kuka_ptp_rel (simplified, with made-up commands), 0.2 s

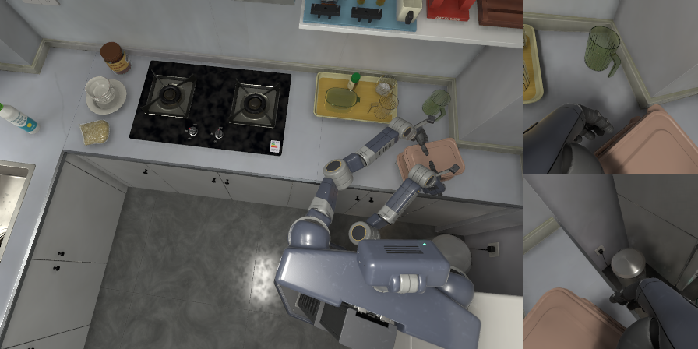R joints -57 53 63 94 -76 -85 128, 545 -232 154, 75 -16 -64, -54 -71 -46, 96, tips 15 -12 123, 21 100 126, 4 106 125, -13 106 122, -28 104 102. L joints -12 74 -46 27 67 -57 54, 667 -161 152, -26 -76 -60, -89 -5 45, 83, tips 16 4 124, 21 -91 127, 4 -97 125, -13 -97 122, -27 -96 107. Torso joints 616. Base. Camera -53 281 1422, 27 13 -95, 35 -94 -3

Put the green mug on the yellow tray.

R: PTP_REL {A1 1.51, A2 3.97, A3 -2.81, A4 0.98, A5 -2.78, A6 -2.50, A7 -3.54}
L: PTP_REL {A1 0.78, A2 3.21, A3 -2.15, A4 1.53, A5 1.67, A6 -2.67, A7 2.70}
L: GRIP(84.1)
L: SET_index({index_x 0.2, index_y -1.0, index_z -0.3})
SET_torso({t1 1.3})
